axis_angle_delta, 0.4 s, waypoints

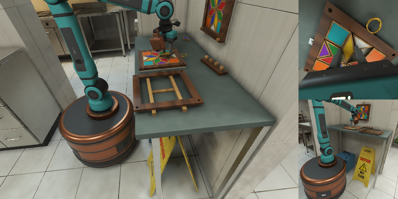R 566 -81 899, 8 7 -99, 69 -72 0, 39. Camera 396 -921 1232, 4 78 -63, 99 -10 -6

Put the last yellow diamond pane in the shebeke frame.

position: 0.0 0.0 -0.3; rotation: 0.21 0.53 -0.82 0.1; gripper: 4.9
